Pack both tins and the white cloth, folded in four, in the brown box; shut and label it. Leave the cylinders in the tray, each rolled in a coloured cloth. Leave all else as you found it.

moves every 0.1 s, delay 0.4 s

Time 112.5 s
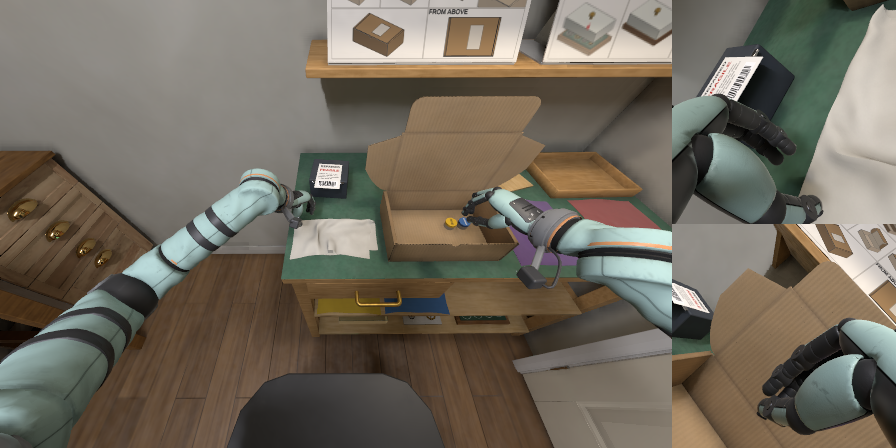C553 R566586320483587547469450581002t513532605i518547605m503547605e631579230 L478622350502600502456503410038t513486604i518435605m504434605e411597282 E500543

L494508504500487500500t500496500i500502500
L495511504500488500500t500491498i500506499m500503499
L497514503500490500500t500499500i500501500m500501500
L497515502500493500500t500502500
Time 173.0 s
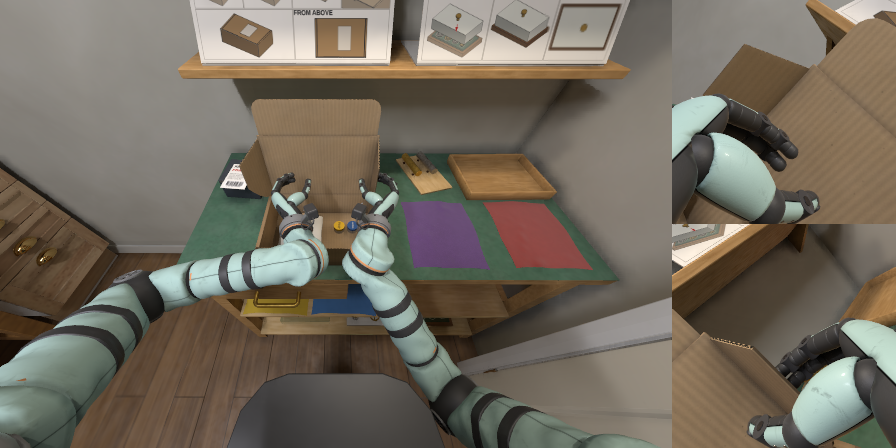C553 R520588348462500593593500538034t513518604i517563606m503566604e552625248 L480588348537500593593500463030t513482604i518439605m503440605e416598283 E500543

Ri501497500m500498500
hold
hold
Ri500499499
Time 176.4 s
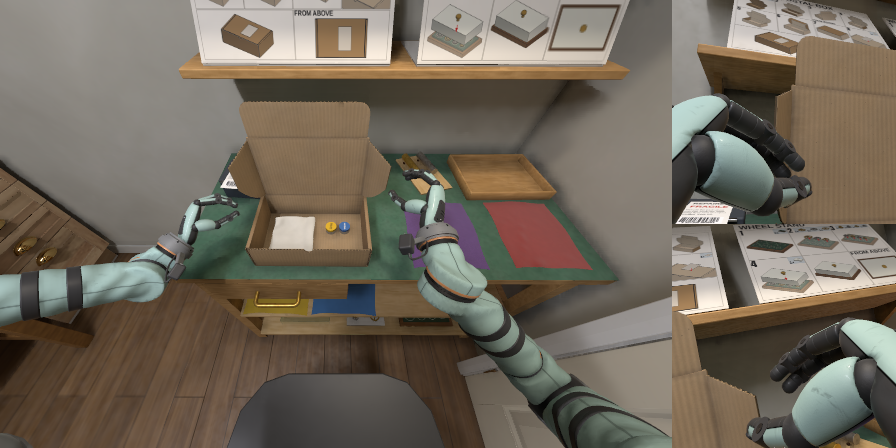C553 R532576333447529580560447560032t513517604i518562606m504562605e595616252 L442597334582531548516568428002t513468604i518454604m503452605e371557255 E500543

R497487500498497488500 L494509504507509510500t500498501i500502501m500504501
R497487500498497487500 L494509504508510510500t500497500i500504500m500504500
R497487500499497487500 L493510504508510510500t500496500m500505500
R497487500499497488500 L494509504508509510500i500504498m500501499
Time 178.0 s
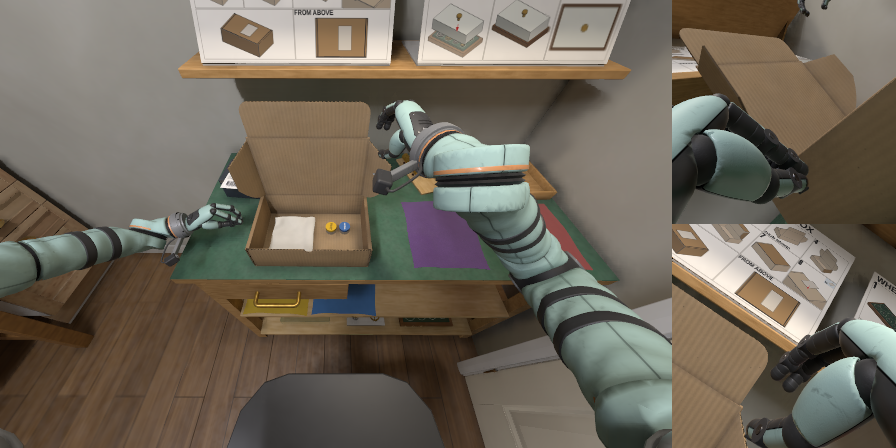C553 R519553338477577559498439579034t512516604i518563606m504563605e582583294 L437619343577559524447580472000t512465605i518458605m503457605e382567273 E500543

R481484515492505496500 L511502501
R484487513494505498500 L510501500
R489491510496504500500 L508499500500501500500
R496495505
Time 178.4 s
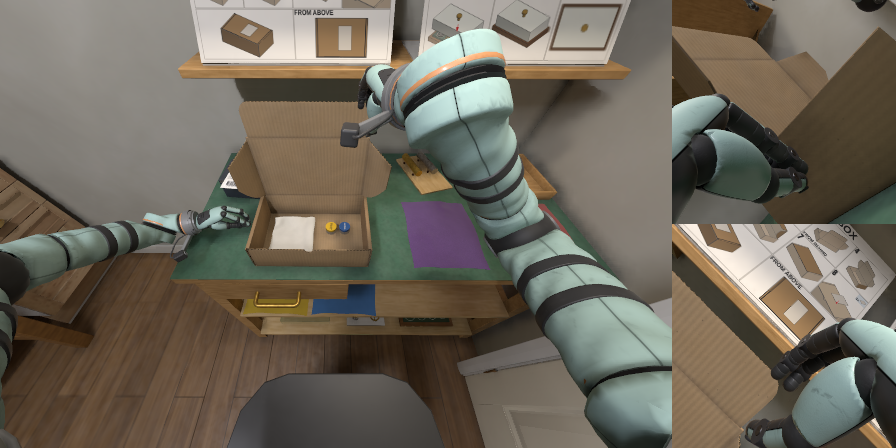C553 R511546342491587548488451586035t512515604i518563606m504564605e569569303 L440624345574564521439577482000t512465605i518457606m503457605e387570278 E500543

R501498500500501501500 Lt501496499i500503499
R502498498
hold
L501498499
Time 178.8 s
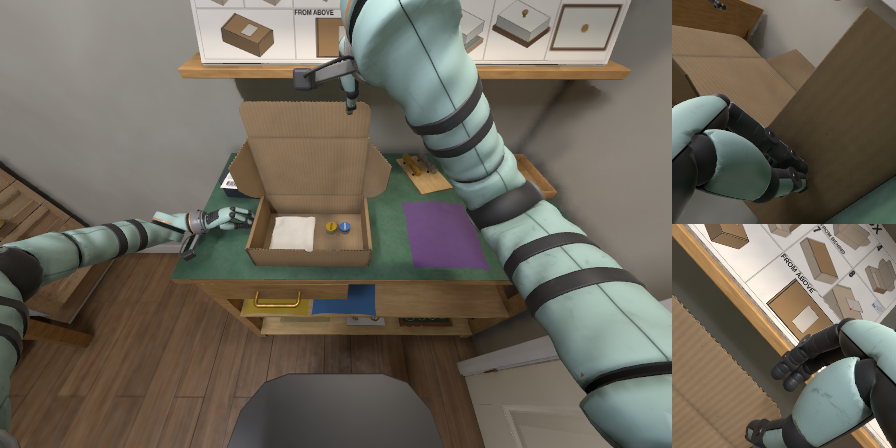C553 R505541348497592540492460591035t512515604i518563606m504564605e562562305 L444625345574564520438577483000t512465605i518457606m503457605e388570279 E500543

hold
R502498498
R503498498 L502498499
hold
hold
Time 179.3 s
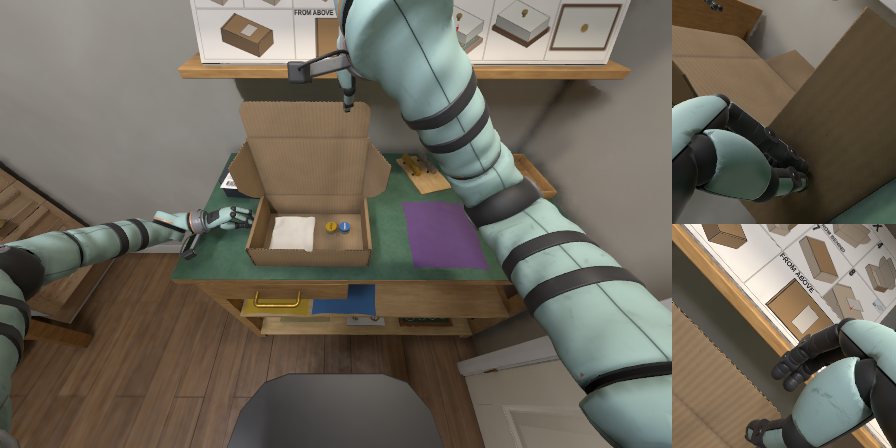C553 R504541348497591540493460591035t512515604i518563606m504564605e561562305 L443625345574564520438577483000t512464605i518457606m503457605e388570279 E500543

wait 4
Lt501497499
L502498499
R501499500 L504498499
R500499503500501500500 L508498499
R499499504500502500500 L511498499
R498499505499502500500 L513498499
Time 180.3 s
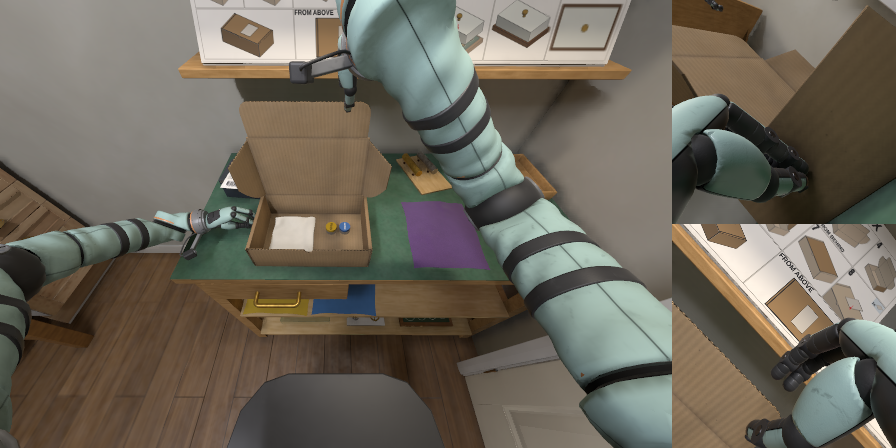C553 R505541348496591540493459591035t512515604i518563606m504564605e561562305 L444625345574564520438577483000t512465605i518457606m503457605e388570279 E500543

R498500505 L513498499
R499500505500501500500 L513498499
R499500505500502500500 L513498499t501496498
R498499506499502500500 L513498499e505499505
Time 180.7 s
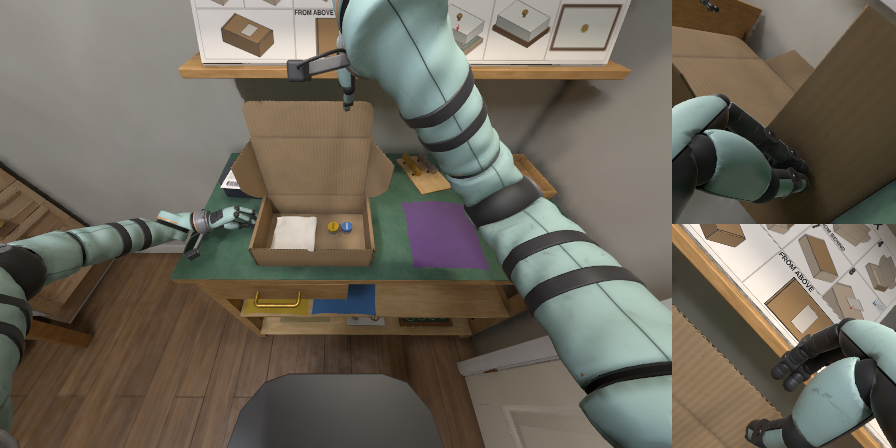C553 R504541350497592540495460591035t512515604i518563606m504564605e560561305 L447625346574564520438577483000t512465605i518458605m503457605e389570279 E500543

R498499506 L513498499m500501499
R498499505500501500500 L513498499t501495498
R499499504500502500500 L512498499
R499500504 L511498498
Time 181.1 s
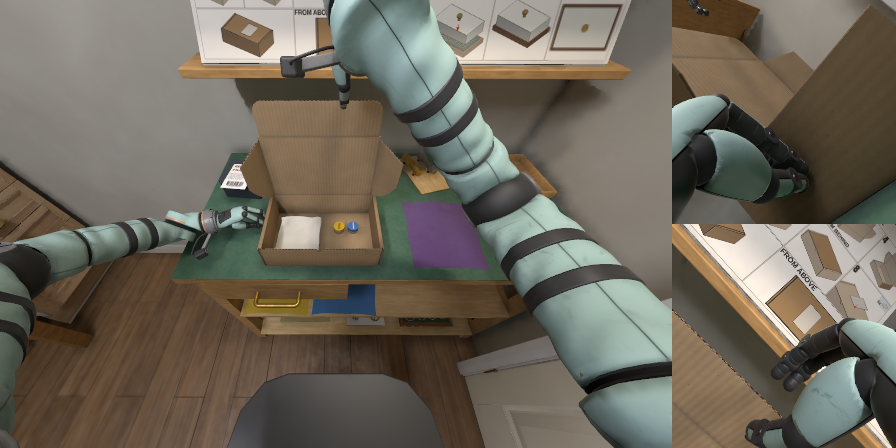C553 R503542353499592539497461592035t512515604i518563606m504564605e559560305 L452625346574564520438577483000t512465605i518458605m503457605e390570280 E500543

R500500503499501501500 L509499498
R501499501 L507499499
R501498499500500500500 Lt501496499
hold
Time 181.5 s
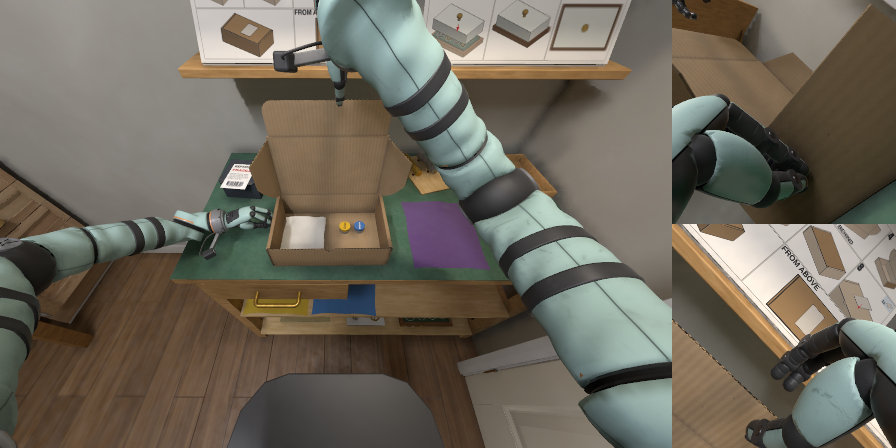C553 R501542356500592538499462592035t512515604i518563606m504564605e558559305 L457625346574564520438577483000t512465604i518459605m503458605e391570281 E500543

hold
R500500501499500500500 L494494499
R498502505498499500500 L487489499t500497499i500500499
R497504507496499500500 L482484499t500503499i501496500m500496500
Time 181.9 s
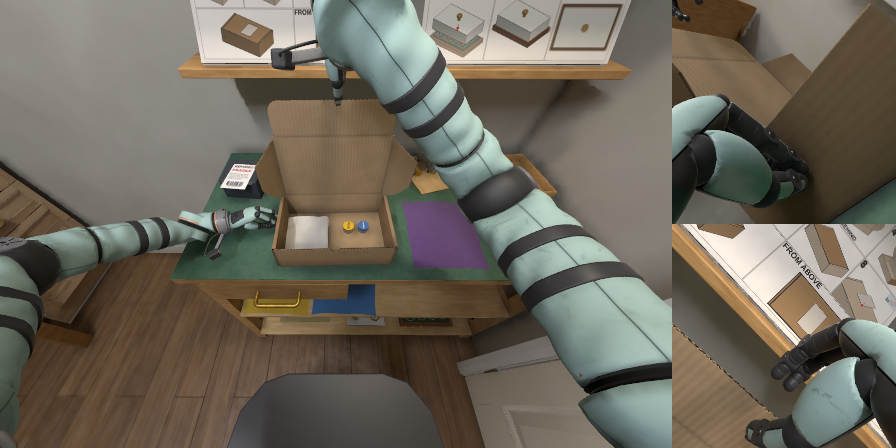C553 R501543357500593537499463593035t512515604i518563606m504564605e557558305 L459625346574564520438577483000t512465604i518458605m503458605e391571282 E500543

R497506507495499500500 L478481500498499499500t500504500i501495500
R498505506496499500500 L480480501494498497500t500510500i501490500m500491500
R500504504497499501500t500501500i500499500m500499500 L485479503490498496500t500505501i500495501m500496501
R501504502498500501500 L488478504487498495500t501508500i499492500m500492500
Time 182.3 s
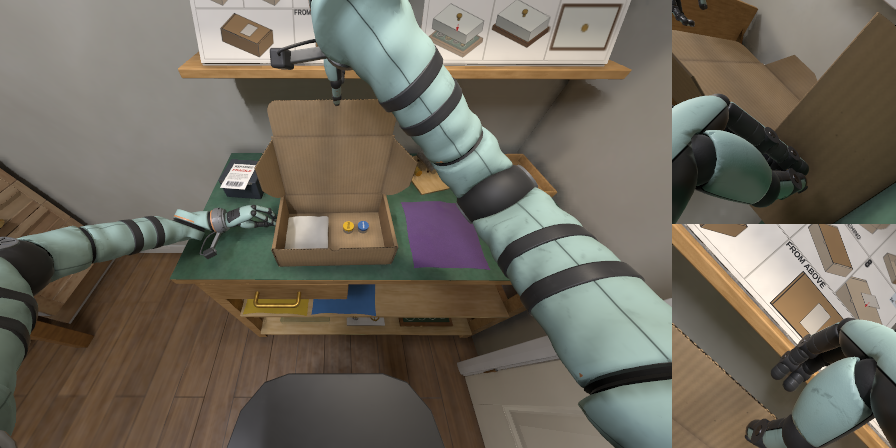C553 R500544359500594535499465594035t512515604i518563606m504564605e556557305 L455622346574564520438577483000t512465604i518457605m503458605e388568280 E500543

R502504501498500500500 L489478505486497494500t501503500i499497500m500497500
R501504500m500499500 L489478505487497494500t501507500i499493500m500493500
R501503500498500500500t500501500i500499500 L489478504486497494500t500502500i500498500m500498500
R501503501m500499500 L489478505486497494500t500506500i500494499m500493500
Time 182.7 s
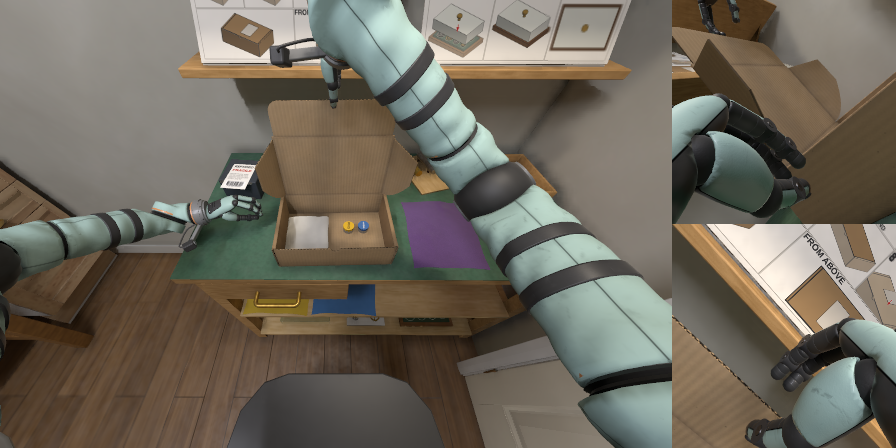C553 R499547362499596529498471596035t512516604i518563606m504563605e556557305 L446614347577563515442577473009t512472604i519449606m503451605e386562278 E500543

R501503501498500500500 L491479505486497494500t500502500i500499499m500497500
R502503500t500501500i500499500m500499500 L495481505486497496500t500506500i500495500m500494500
R502502500499500500500 L500483505486497499500t500503500i500498500m500498500
L506484505486497501500t500505500i500495500m500496500
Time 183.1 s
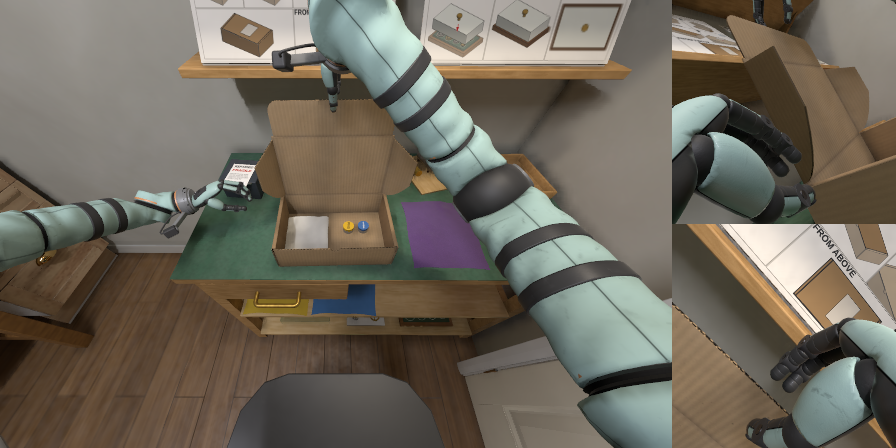C553 R499549363499597526497474597033t513516604i518562606m504562605e555558305 L441605349582558505451574454020t512477604i518444606m503445605e384557278 E500543

R501500499i500499500 L509486505485497502500t500502500i500497500
R501501499499500500500t500501500m500499500 L510487506485497502500t500504500i500496500m500496500e507483508
R501501499i500499500 L510487506486497502500
R501500499 L510487506485498502500t501504500i500496500m500496500
